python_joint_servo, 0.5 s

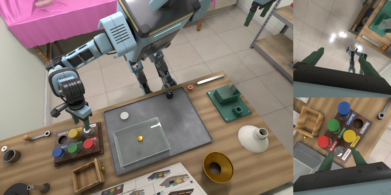R joints -18 66 68 125 65 -106 -111, 312 -596 116, 17 -31 -94, -89 -45 -1, 56. L joints 19 122 32 113 126 -93 36, 395 366 281, 0 0 -100, 0 -100 0, 110. Torso joints 364. Base. Camera 733 -456 769, -47 24 -85, 55 83 -8
right.servo_j([-0.319, 1.144, 1.193, 2.182, 1.143, -1.857, -1.931])
right.gripper.move(0.056)
left.servo_j([0.331, 2.126, 0.558, 1.969, 2.196, -1.625, 0.629])
left.gripper.move(0.110)
torso.move(0.364)
base.move(0.000, 0.000, 0.000)

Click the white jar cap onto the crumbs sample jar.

right.servo_j([-0.369, 1.415, 1.011, 2.363, 1.274, -1.884, -1.089])
left.servo_j([0.328, 2.125, 0.556, 1.971, 2.194, -1.622, 0.629])
torso.move(0.365)
